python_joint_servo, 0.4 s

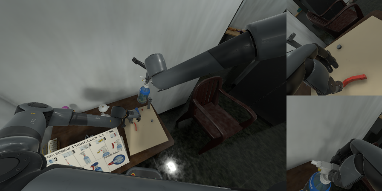R joints 123 45 -120 119 62 -53 143, 581 22 431, 14 31 -94, 90 -43 -1, 11, tips 15 34 123, 25 60 125, 6 63 125, -13 54 121. L joints 47 57 -97 100 27 -15 36, 478 110 83, 1 0 -100, -54 84 0, 32, tips 17 -23 124, 26 -71 124, 6 -71 124, -13 -40 67. Torso joints 821. Base. Head 6 49. Camera 129 8 804, 66 7 -75, 10 -100 0
right.servo_j([2.150, 0.782, -2.099, 2.071, 1.087, -0.922, 2.504])
right.gripper.move(0.011)
right.move_thumb(0.015, 0.034, 0.123)
right.move_index(0.025, 0.060, 0.125)
right.move_middle(0.006, 0.063, 0.125)
right.move_ring(-0.013, 0.054, 0.121)
left.servo_j([0.827, 0.989, -1.686, 1.743, 0.465, -0.253, 0.635])
left.gripper.move(0.032)
left.move_thumb(0.017, -0.023, 0.124)
left.move_index(0.026, -0.071, 0.124)
left.move_middle(0.006, -0.071, 0.124)
left.move_ring(-0.013, -0.040, 0.067)
torso.move(0.821)
base.move(0.000, 0.000, 0.000)
head.move(0.100, 0.849)

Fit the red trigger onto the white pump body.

right.servo_j([2.150, 0.785, -2.098, 2.073, 1.086, -0.922, 2.505])
right.gripper.move(0.000)
right.move_thumb(0.019, 0.063, 0.110)
right.move_index(0.024, 0.042, 0.118)
right.move_middle(0.006, 0.052, 0.121)
right.move_ring(-0.013, 0.053, 0.120)
left.servo_j([0.746, 0.919, -1.649, 1.638, 0.423, -0.229, 0.625])
left.move_thumb(0.016, -0.022, 0.124)
left.move_index(0.025, -0.071, 0.125)
head.move(0.101, 0.848)
